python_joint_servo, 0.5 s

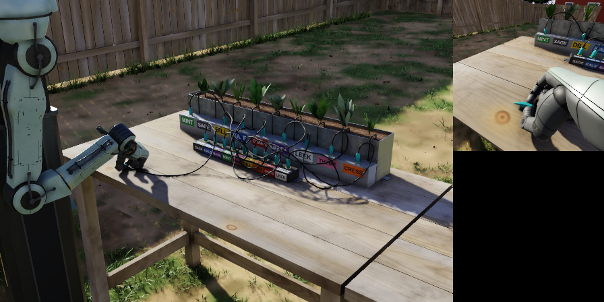R joints -83 -18 130 34 -79 0, -43 343 0, -51 -8 -86, -14 99 0, 0, tips 22 40 128, 25 66 131, 8 53 81, -14 49 73. Torso joints 640. Base. Camera 1410 -623 760, -64 66 -38, 73 69 -3
arm.servo_j([-1.456, -0.310, 2.264, 0.595, -1.386, -0.008])
arm.gripper.move(0.000)
arm.move_thumb(0.022, 0.040, 0.128)
arm.move_index(0.025, 0.066, 0.131)
arm.move_middle(0.008, 0.053, 0.081)
arm.move_ring(-0.014, 0.049, 0.073)
torso.move(0.640)
base.move(0.000, 0.000, 0.000)

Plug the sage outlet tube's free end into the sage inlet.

arm.servo_j([-1.481, -0.150, 2.279, 0.578, -1.573, -0.025])
arm.move_thumb(0.024, 0.053, 0.123)
arm.move_index(0.027, 0.054, 0.125)
arm.move_middle(0.008, 0.054, 0.076)
arm.move_ring(-0.014, 0.051, 0.068)
